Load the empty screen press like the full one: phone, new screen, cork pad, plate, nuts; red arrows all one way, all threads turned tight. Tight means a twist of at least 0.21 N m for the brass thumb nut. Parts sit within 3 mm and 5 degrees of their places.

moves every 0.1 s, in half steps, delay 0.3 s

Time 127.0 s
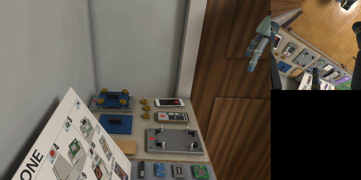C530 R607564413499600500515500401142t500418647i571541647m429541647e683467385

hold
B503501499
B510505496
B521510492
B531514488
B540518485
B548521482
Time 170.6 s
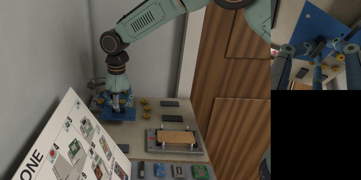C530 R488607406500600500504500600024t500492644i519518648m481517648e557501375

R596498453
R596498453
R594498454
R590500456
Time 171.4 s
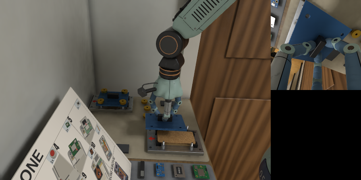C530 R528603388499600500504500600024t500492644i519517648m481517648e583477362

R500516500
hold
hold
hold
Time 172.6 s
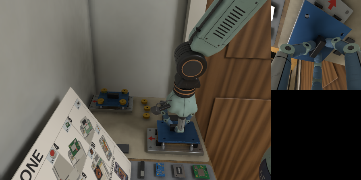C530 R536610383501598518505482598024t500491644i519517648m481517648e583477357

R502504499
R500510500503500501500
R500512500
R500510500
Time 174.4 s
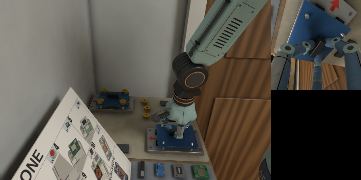C530 R536615383501598521505479598026t500489646i519517648m481517648e579479357

Rt500486501i504498499m496497499
Ri500496499m500495499
R501500502i497496500
R500500506i499498500m502496499
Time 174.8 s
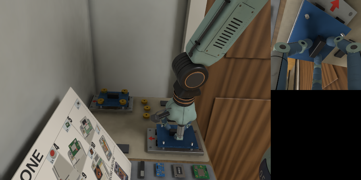C530 R536615383501598521505479598039t500480645i525518647m475519648e579479357

R500496511t500503500i496496498m506495498
R500478511499494498500t500506498i492495496m509494496
R494460513499482496500t500498501i500499500m499500500
R480464531495454491500
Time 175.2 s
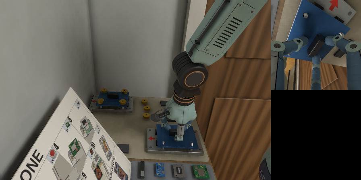C530 R536615384501598521505479598039t500474646i524515647m476514647e579479358

R464478552489424487500
R455490568486410486500m498501501
R454498571486406486500
R453500573486402490500
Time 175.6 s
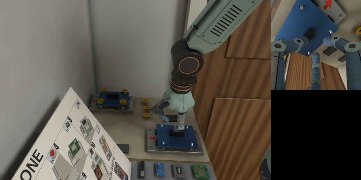C530 R533608389501598518478482596036t500474646i522513646m478513646e583477358

R452500576486398492500
R453502573487400494500
R455508568488402496500
R467524549491422499500
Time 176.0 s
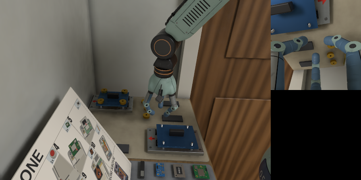C530 R522607405500600508419495559038t500473647i523513646m476513647e577482367

R481540529496446501500
R492542512499466503500
R497536503500480500500
R500522500500490500500
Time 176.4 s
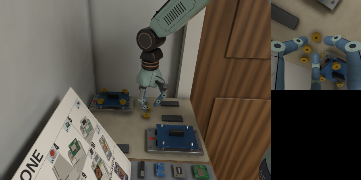C530 R514611417500600500400500499038t500473647i523513646m476513647e569491378

hold
hold
hold
R501516502
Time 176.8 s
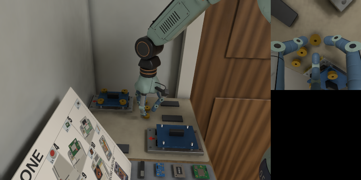C530 R513617418500600500401500485038t500473647i523513646m476513647e566495381

R501530502
R500532500
R500526500
R500516500
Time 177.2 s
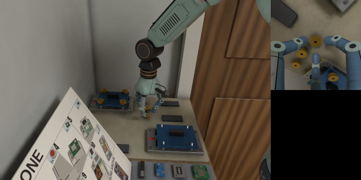C530 R513620418500600500401500485038t500473647i523513646m476513647e565496381

hold
hold
hold
Rt500505500i496498500m505498500
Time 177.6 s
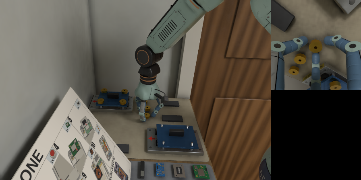C530 R513624418500600500401500485038t500473647i523513646m476513647e563499383

hold
Rt500505500i496498500m505497500
Rt500505500i496498500m505497500
Rt500505500i496498500m504497500
Rt500501500i496498500m501499500
Rt500503499i497498499m504497498
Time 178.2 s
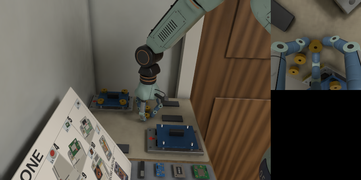C530 R513624418500600500401500485029t500478647i520511646m481511647e563499383

Rt500507497i492495496m509494495
Rt500512494i488493493m514492492
Ri487493493m514492493
R500486500500494500500
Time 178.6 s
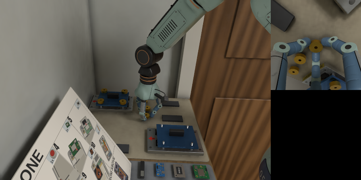C530 R513624418500600500401500485025t500480647i518510647m482510647e563499383

R500462500500480500500
R504442494500456500500i487493493
R509430484500426500500m513491493
R513440472500404500500
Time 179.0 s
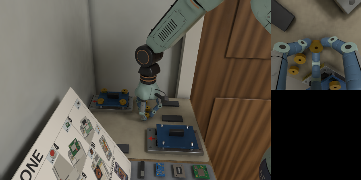C530 R513623418500600500401500484022t500482646i517510646m484510646e563498382

R518470461499394498500
R522492456499388498500
R522498456497388499500
R524500455497388499500
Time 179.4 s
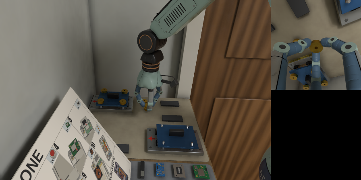C530 R515610415499600501422500437022t500481646i517510646m484510646e570490377

R526502454498388501500
R524500455498388501500
R521500458499394498500
R515508467500412500500
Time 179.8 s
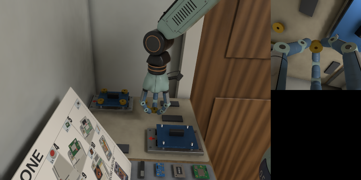C530 R520609405500600500496500400022t500481646i517510646m484510646e573486372

R510520481498446501500
R505520492497472499500
R501510497
R500502500500498500500
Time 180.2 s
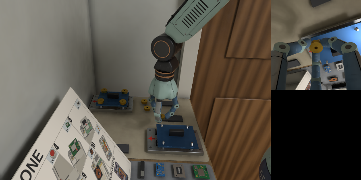C530 R524609396500600501567500426022t500481646i517510646m484510646e576482367

hold
hold
R500506500501500502500
R500512500
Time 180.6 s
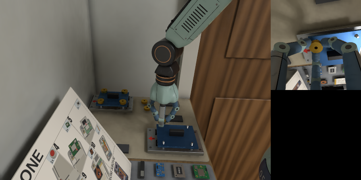C530 R525612395501600500576499435022t500481646i517510646m484510646e575483368

R502514499
R502512499
R500506500
hold
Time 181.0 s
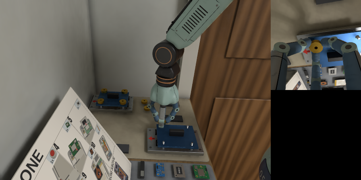C530 R525613395500600500576500435022t500481646i517510646m484510646e574484368

hold
R498502501500520500500
R498502501500542500500
R500502500500564500500
R500502500500584500500
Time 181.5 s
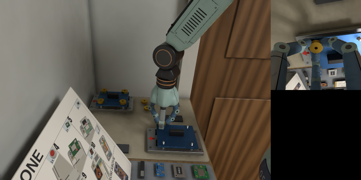C530 R525615395500600500576500435022t500482646i517510646m484510646e574484368

R501502502502600499500
R501502502502608499500t500510496i486494493
R501502502500610500500
R501502502500610500500
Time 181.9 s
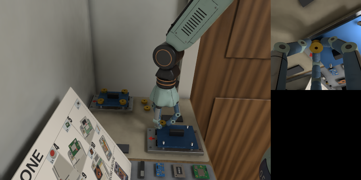C530 R525615395500600500540500408022t500482646i518509646m484510646e574484369

R501502502500610500500
R500502500500612500500
R500502500500612500500
R500500500502608499500i485495493m512489493
